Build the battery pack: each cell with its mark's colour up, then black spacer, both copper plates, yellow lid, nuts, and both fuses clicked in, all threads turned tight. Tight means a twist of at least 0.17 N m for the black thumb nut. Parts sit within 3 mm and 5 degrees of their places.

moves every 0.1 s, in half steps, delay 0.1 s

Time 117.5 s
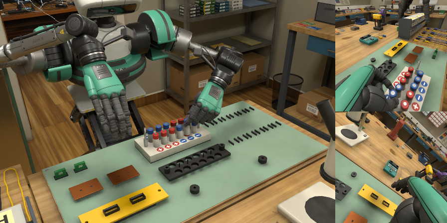C529 R473594414501600499553499415096t515488623i521606624m504606625r487607622l472604602e379572450 L515627463442581504510502599006t515467624i516438625m507455566r490458559l479460553e561616565

L500510500
hold
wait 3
Ri501500500r500492501l500499501
Ri502500500m501500500r500462496l502480507
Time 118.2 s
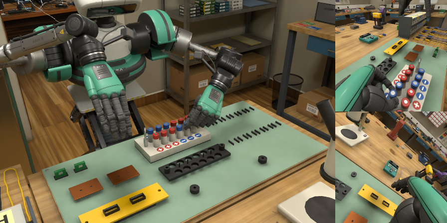C529 R473594414501600499553499415096t515488623i521606624m504606625r487606622l472604602e379572450 L515628463442581504510502599006t515467624i516438625m507455566r490458559l479460553e561616565

Ri502500500m502500500r502437471l505448498
Rm502500500r502447450l507438471
Rr502474452l505459452
Rr501496473
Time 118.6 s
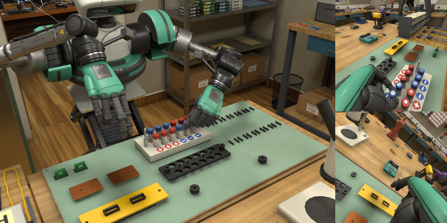C529 R473594414501600499553499415096t515488623i523606624m506606625r489541583l478542588e379572450 L515628463442581504510502599006t515467624i516438625m507455566r490458559l479460553e561616565

Rl500501483
Rr500501497
Rt500505501i500491501m500494500r500500499l501501498 Lt501497499i500503499
Rt500511501i500486501m500489500 L499498502498502499500t501500500i500501500
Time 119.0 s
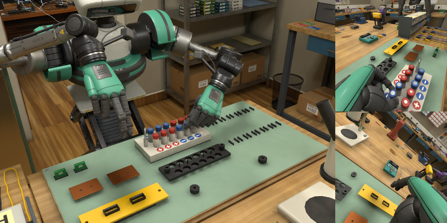C529 R473594414501600499553499415096t515488623i523605624m506606625r490540567l478539561e379572450 L515628463442581504510502599006t515467624i516438625m507455566r490458559l479460553e561616565

Rt500511501i501486500m500488500 Lt500501500i500499500
Rt500511500i501496500m500489500 L500500500500500500500t500502500i500498500
Rt500505500i500497500m500495500 L500500500502498501500t500502500i500498500
Rt500502500m500499500 Lt500502500i500498500
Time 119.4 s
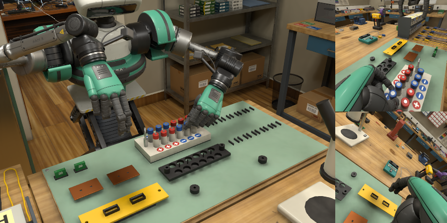C529 R473594414501600499553499415075t515502624i524591625m506592625r490540566l479539560e379572450 L515628463442581504510503599009t515469624i516436625m507455566r490458559l479460553e561616565

Rt500510501i499493501m500496500r500500498l500500498 Lt500502500m500500501r500500501l500500501
Rt500502500i500499500m500498500r500500499l500499500 Lm500501503r500500502l500500503
Rt500508500i500497500m500496500l500500499 Lm500501505
Rt500497500i500503500m500501500r500500501l500500501 Lm499501505r500500502l500500503
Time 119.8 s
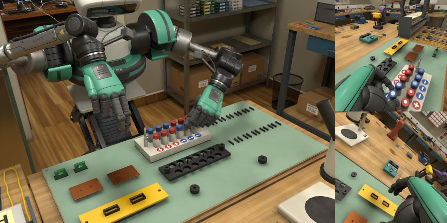C529 R473594414501600499553499415066t515507625i523587626m506589625r490540565l479539559e379572450 L515628463442581504510502599011t515471624i516435626m507456568r490458560l478460555e561616565

R516512508t500497500 L504478502499502497500m499500505r500500502
R548538520 L513440504497504496500m500500502r500500502l500500502
R572560529 L527414509496508494500m500500502r500500502
R580566533 L539410515496514489500r500500502
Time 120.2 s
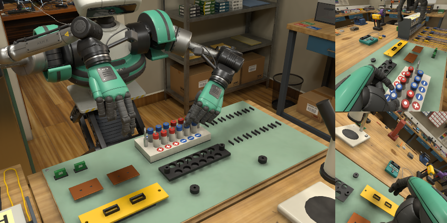C529 R479599417501600500553499415069t515505625i523589626m506590625r490540566l479539560e385574448 L516620464443582504512503599011t515471624i516435626m506457573r490458563l478460558e562613563

R577564534e561510490 L548416520494518486500r500500502l501501501
R575564533e562510493 L555420525493520483500
R575564533e565516495 L562430529492524480500r500501501
R577566534e571522497 L572446531491528478500r500501501l500501501
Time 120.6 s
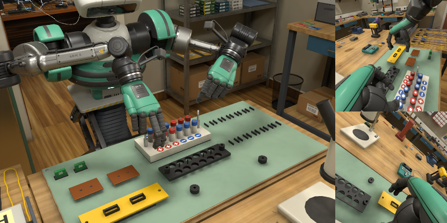C529 R495613424500600500553500415070t515505625i523589626m506590625r490540566l479539560e398577446 L528603468454588507525506597011t515471624i516435626m506457574r490459565l479461559e563605560

R577564534501498498500e571518502 L581462534489532477500
R577564534 L586480538488534474500
R575562533 L585492540487536471500
R572560534500500500500 L586496538487536471500
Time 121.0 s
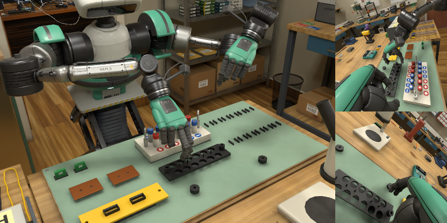C529 R512627431501600501554500416070t515505625i523589626m506590625r490540566l479539560e414581447 L546597475472596508548507587011t515471624i516435626m506457574r490460566l478461560e564600560

R555546525 L588500539487534471500e504480513
R528522512 L588508539488532474500e505482516
R505504503 L583514539489528477500
L577524534494522481500
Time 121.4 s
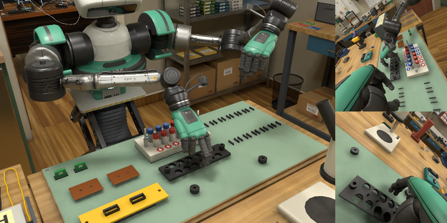C529 R521635435500600501554500416070t515505625i523589626m506590625r490540566l479539560e422584449 L565598483492600503568503573011t515471624i516435626m506457574r490460566l478461560e565597563

L559522525496514487500
L530514512
hold
hold
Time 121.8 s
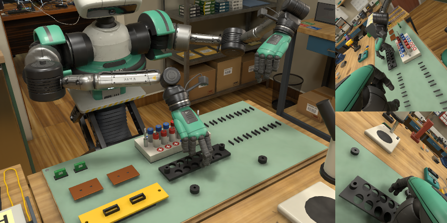C529 R521635435501600501554500416070t515505625i523589626m506590625r490540566l479539560e421584449 L576602487500600500575500567011t515471624i516435626m506457574r490460566l478461560e565597565

hold
hold
R500518500
R500532500
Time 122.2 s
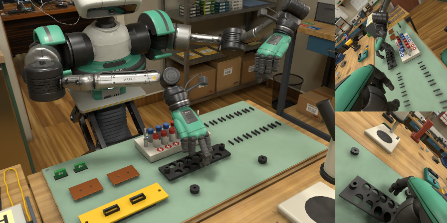C529 R521635435501600500554500416070t515505625i523589626m506590625r490540566l479539560e421585449 L576602487500600500574500567011t515471624i516435626m506457574r490460566l478461560e565597565

R498526499
hold
hold
hold
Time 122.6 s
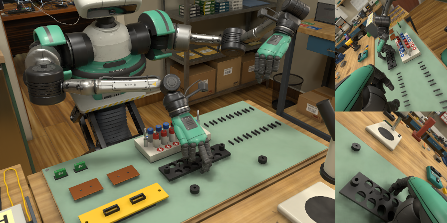C529 R521639435501600501554500416070t515505625i523589626m506590625r490540566l479539560e421587449 L576602487500600500574500567011t515471624i516435626m506457574r490460566l478461560e565597565

hold
R500500500t500502500m500497500
Rt500504500i500498500m500495500
hold
Rt500503500m500495500
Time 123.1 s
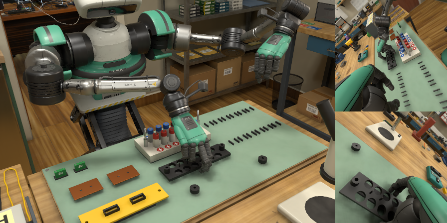C529 R521640435501600501554500416064t515508625i523588626m506585625r490540566l479539560e421587449 L576602487500600500574500567011t515471624i516435626m506457574r490460566l478461560e565597565

Rt500503500i500498500m500495500
Rt500503500i500498500m500495500
Rt500504500i500498500m500495500
Rt500499500i501498500m501500500
Ri501497500
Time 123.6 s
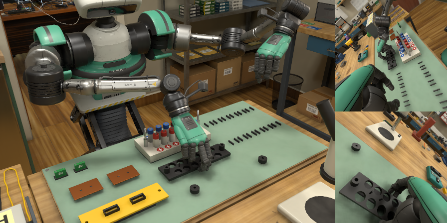C529 R521640435501600501554500416059t515509625i524585626m506581626r490540566l479539560e421587449 L576602487500600500574500567011t515471624i516435626m506457574r490460566l478461560e565597565

hold
Ri500496500
hold
Ri500496500
Ri500495500
Ri500500499
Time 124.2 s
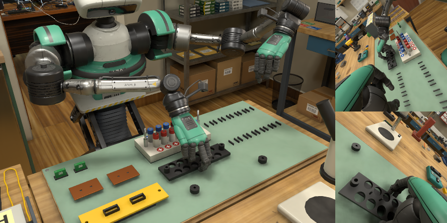C529 R521640435501600501554500416057t515508625i524580626m507582625r490540566l479539560e421587449 L576602487500600500574500567011t515471624i516435626m506457574r490460566l478461560e565597565

Rt500509499i499497499m499495499r500500499l500500499
Rt501519498i499493499m499491498r500500497l501500497
Rt501524497i499489499m499489498
R499494502i499488499r500500497l501500497
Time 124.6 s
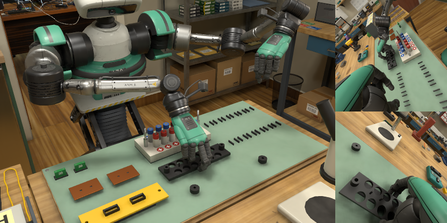C529 R521640435501600501554500416053t515512624i524580625m506580625r490540563l479539558e421587449 L576602487500600500574500567011t515471624i516435626m506457574r490460566l478461560e565597565

R498476504t501524496i499486498m500487497r500500497l501500497e499482502
R497452505e495470502
R493426514r500500497l500500498
R487412522r500501497l500500498
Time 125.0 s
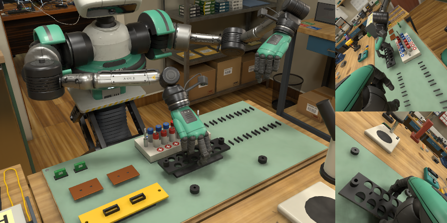C529 R520631436501600501554500416053t515512624i524579625m506579625r490540560l479539555e420582449 L576602487500600500574500567011t515471624i516435626m506457574r490460566l478461560e565597565

R483404530
R477410538r500501498l500501498
R468434555e477462502
R458460571e473468500
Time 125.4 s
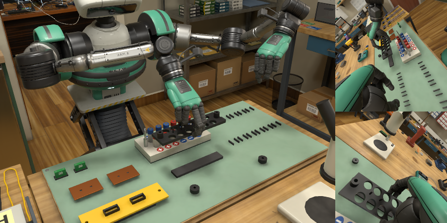C529 R515613445501600500554500416053t515512624i524579625m506579625r490541558l479540552e417574450 L576602487500600500574500567011t515471624i516435626m506457574r490460566l478461560e565597565

R453486581t502524496r499501499l500501499
R454506580
R466526559
R479540534r500502499l500501499
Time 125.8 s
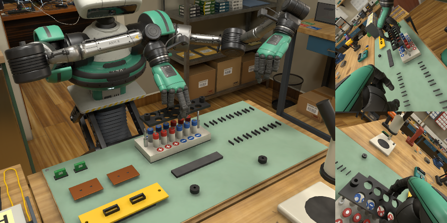C529 R506614460501600500554499416053t515511624i524579625m506579625r490541557l478541552e413572449 L576602487500600500574500567011t515471624i516435626m506457574r490460566l478461560e565597564

R490532515
hold
hold
hold
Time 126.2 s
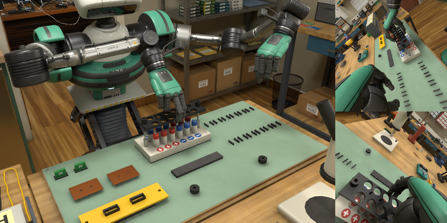C529 R505618462501600501554500416053t515511624i524579625m506579625r490543556l478542551e412574448 L576602487500600500574500567011t515471624i516435626m506457574r490460566l478461560e565597564

R501502498
R502506496502500501500
R501510498
R500514500
R500522500
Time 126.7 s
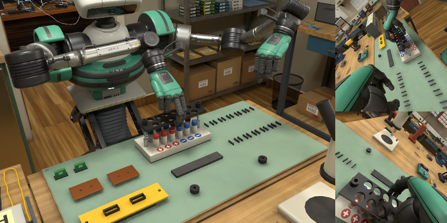C529 R505619461500600501554501416053t515511624i524579625m506579625r490543556l478542551e413575448 L576602487500600500574500567011t515471624i516435626m506457574r490460566l478461560e565597564

R498528499e498504499
R499524502e498504499
R499518502
R499518502
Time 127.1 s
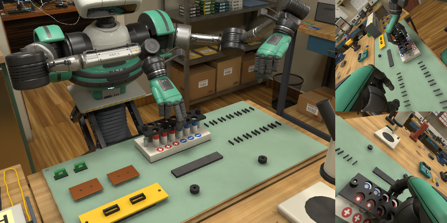C529 R505624461500600501554501416052t515511624i524579625m506579625r490543556l478542551e412576448 L576602487500600500574500567011t515471624i516435626m506457574r490460566l478461560e565597565

R500520500
R500516500
R500512500
hold
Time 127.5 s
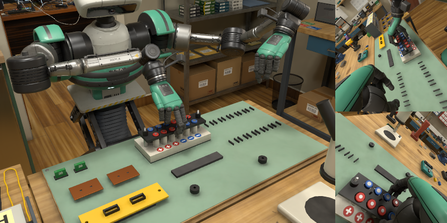C529 R505628462500600501554501416053t515511624i524579625m506579625r490543556l478542551e413578448 L576602487500600500574500567011t515471624i516435626m506457574r490460566l478461560e565597565

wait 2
R500500500
Rt501518498i499490499m500491498
Rt500506500i500497500m500497500
Rt500499500i500501500m500501500
Rt500499500i500501500m500501500
Rt500499500i500502500m500502500
Rt500498500i500502500m500502500
Rt500495500i500507500m500506500r500499501l500499501
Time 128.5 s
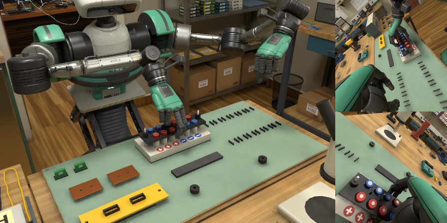C529 R505629461500600501554501416058t515508624i524581626m507581625r490543556l478542551e413578448 L576602487500600500574500567011t515471624i516435626m506457574r490460566l478461560e565597565

Rt500496500m500506500r500499502
Rt500499500r500498506l500499504
Rr500499504l501497505
R496494498r500499507l501498506
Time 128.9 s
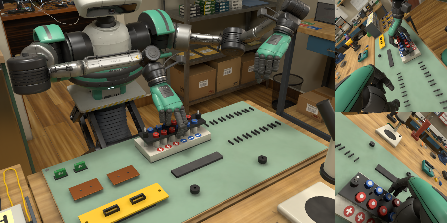C529 R505629461500600501554501416067t515505624i524587626m507587625r490541561l478540555e413578448 L576602487500600500574500567011t515471624i516435626m506457574r490460566l478461560e565597565

R488464487r500499505
R478434473r500499503l500501503
R462426456r500500502l501500502
R448438443r500500501e434476498
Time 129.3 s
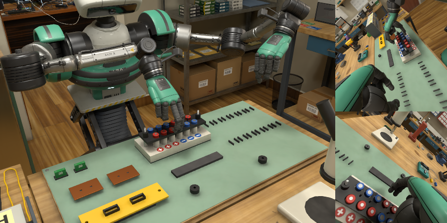C529 R501618456500600501554501416066t515506624i524587626m507587625r490540565l478539559e406575447 L576602487500600500574500567011t515471624i516435626m506457574r490460566l478461560e565597565

R440458432
R437478429
R434494427500500500500
R434504427
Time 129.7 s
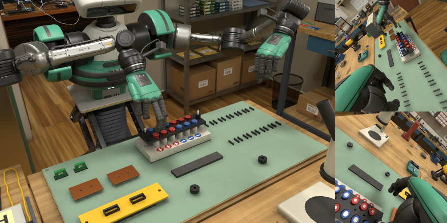C529 R488613441501600501554501416066t515506624i524587626m507587625r490540566l479539560e390575447 L576602487500600500574500567011t515471624i516435626m506457574r490460566l478461560e565597565

R437522428498500499500
R444540434e437520511
R453560447e448526510
R464570460e465530507
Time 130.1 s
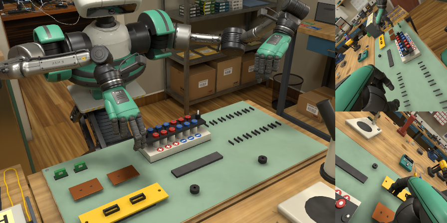C529 R476620427501600501554500416066t515506624i524587626m507587625r490540566l479539560e376581449 L575602487500600500574500567011t515471624i516435626m506457574r490460566l478461560e565597565

R474582471e470534505
R480578477e482528504
R488552487
hold
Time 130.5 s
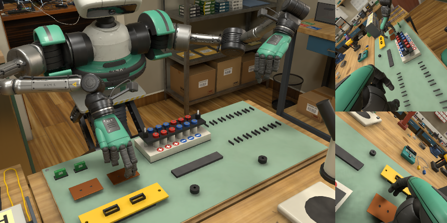C529 R472635422501600501554500416066t515506624i524587626m507587625r490540566l479539560e372586450 L576602487500600500574500567011t515471624i516435626m506457574r490460566l478461560e565597565

R499502502
hold
R500502500
R500518500
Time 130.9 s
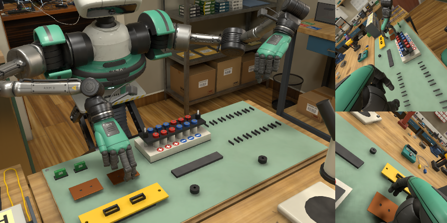C529 R472636422501600500554500416066t515506624i524587626m507587625r490540566l479539560e372587450 L576602487500600500574500567011t515471624i516435626m506457574r490460566l478461560e565597565

R500532500
R499524502
R500508500
R500500500
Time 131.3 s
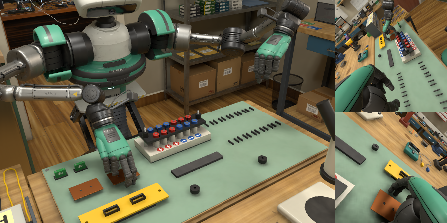C529 R472640422501600501554500416066t515506624i524587626m507587625r490540566l479539560e372588450 L576602487500600500574500567011t515471624i516435626m506457574r490460566l478461560e565597565

hold
Rt500503500i500498500m500497500
Rt500505500i500495500m500495500
hold
Rt500504500i500495500m500495500
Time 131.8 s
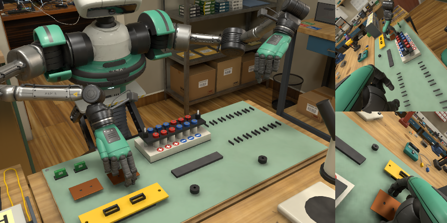C529 R472640422501600500554500416059t515510624i524583626m507583625r490540566l479539560e372588450 L576602487500600500574500567011t515471624i516435626m506457574r490460566l478461560e565597565

Rt500504500i500495500m500495500
Rt500504500i500495500m500495500
Rt500504500i500495500m500495500
Rt500504500i500495500m500495500
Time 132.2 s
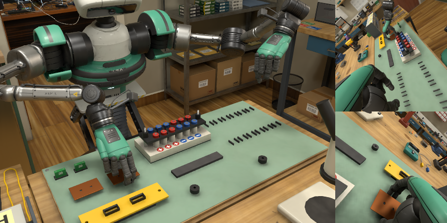C529 R472640422501600500554500416049t515514624i524578626m507578625r490540566l479539560e372588450 L576602487500600500574500567011t515471624i516435626m506457574r490460566l478461560e565597565

Rt500499500i500495500m500498500
Rt500504500i500499500
Rt501510499i499497499m500497499r500500498l500500498
Rt501517498i499495499m499494498r500500497
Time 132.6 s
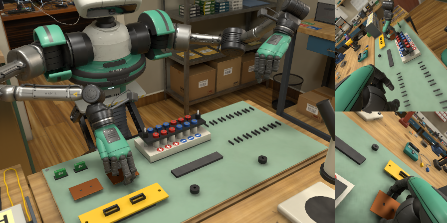C529 R472640422501600500554500416047t515514625i524576626m507576625r490540566l479539559e372588450 L576602487500600500574500567011t515471624i516435626m506457574r490460566l478461560e565597565

Rt501515498i499494499r500500497l501500497
R500496500t501515498i499492499m500492498r500500497
R502490501i499491499r500500497l501501497
R506470505r500500497
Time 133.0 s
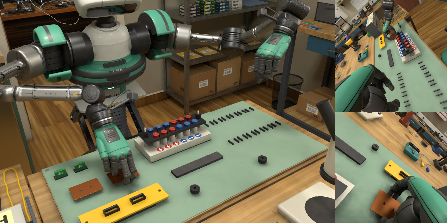C529 R472640422501600501554500416045t515515625i523576625m507576625r490540562l479539556e372588450 L576602487500600500574500567011t515471624i516435626m506457574r490460566l478461560e565597565

R512448513i500492499r500500497l500500498
R522430527r500500497l500500498
R535420538e533464492
R546420547r500501498l500501498
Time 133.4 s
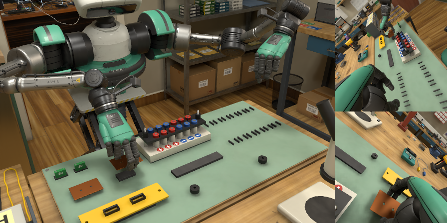C529 R476627427501600500554500416045t515515625i524575626m507576625r490540559l479540553e376583448 L575602487500600500574500567011t515471624i516435626m506457574r490460566l478461560e565597565

R551426555
R558446563
R564464568r499501499l500501499
R569482572e580474497
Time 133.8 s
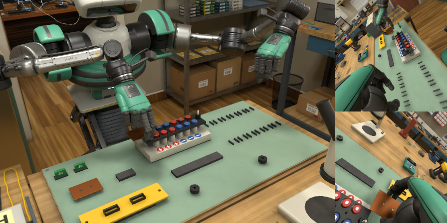C529 R488615440501600500554500416045t515515625i524575626m507576625r490541557l479541552e390577447 L576602487500600500574500567011t515471624i516435626m506457574r490460566l478461560e565597565

R570492575e584478502
R570498575r500501499e586480507
R570500575
R567510571
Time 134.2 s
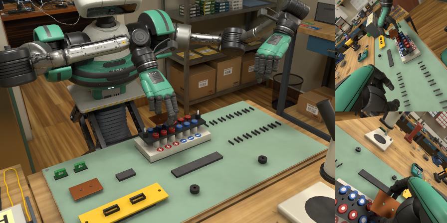C529 R503614456501600500554500416045t515515625i524575626m507576625r490542556l478541551e408573448 L576602487500600500574500567011t515471624i516435626m506457574r490460566l478461560e565597565

R561524566
R545536549
R529542532
R513530515
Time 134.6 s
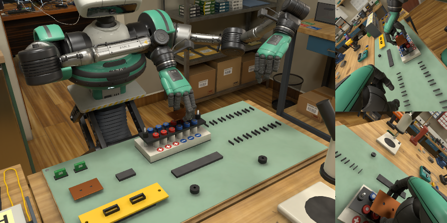C529 R513621467500600501554500416045t515515625i524575626m507576625r490542556l478541551e422575451 L576602487500600500574500567011t515471624i516435626m506457574r490460566l478461560e565597565

hold
hold
hold
hold
hold
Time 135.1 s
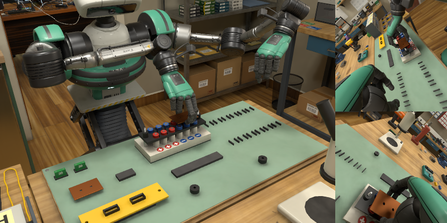C529 R514622467501600501554500416045t515515625i524575626m507576625r490542556l478541551e422576451 L576602487500600500574500567011t515471624i516435626m506457574r490460566l478461560e565597565

R501502498503500499500
R501504498504500497500e498500499
R498506499e498500499
R498508499e498502499
R500508500e500502500
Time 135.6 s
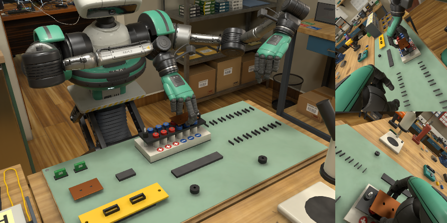C529 R514624467502600502554501416045t515515625i524575626m507576625r490542556l478541551e421576450 L576602487500600500574500567011t515471624i516435626m506457574r490460566l478461560e565597565

R500508500
R499506502
R500502500
hold
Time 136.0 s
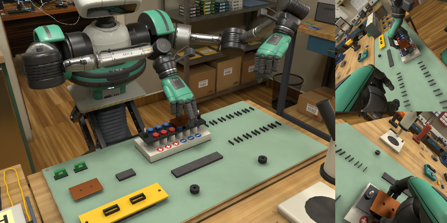C529 R514625467502600502554501416045t515515625i524575626m507576625r490542556l478541551e421577450 L576602487500600500574500567011t515471624i516435626m506457574r490460566l478461560e565597565

hold
Rt500512498i499494499m499495499r500501500
Rt500504500i500498500m500498500
Rt500499500i500501500m500501500r500499500
Rt500499500r500499500
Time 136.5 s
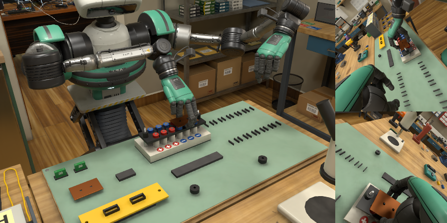C529 R514625467502600502554501416048t515514625i524577626m507577625r490542556l478541551e422577450 L576602487500600500574500567011t515471624i516435626m506457574r490460566l478461560e565597565

Rt500499500i500502500m500502500
Rt500498500i500503500m500503500
Rt500495500i500507500m500506500r500500501l500499501
Rt500492500i500510500m500509500r500498503l501498503
Rt500494500i500507500r500499506l500498505
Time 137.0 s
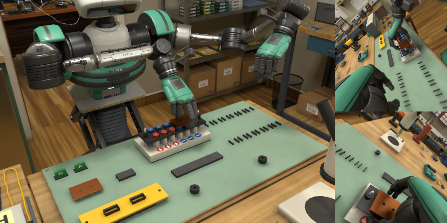C529 R514625467502600502554501416060t515509625i524584626m507583625r490541558l478540552e422577450 L576602487500600500574500567011t515471624i516435626m506457574r490460566l478461560e565597565

Rt500497500
R496494498r500500503l500500502
R480470481r500500502l501500502
R459446462r500500502
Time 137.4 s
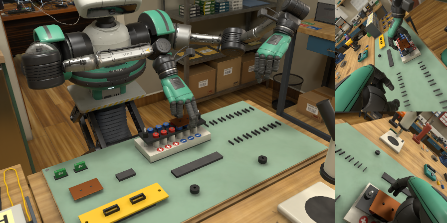C529 R513623466502600502554501416066t515506625i524587626m507587625r490540563l478539557e420576450 L576602487500600500574500567011t515471624i516435626m506457574r490460566l478461560e565597565

R439444443t500501500r500500502
R427456432r500500502l500500502e411486487
R419472426499500502500r500500502
R417480425
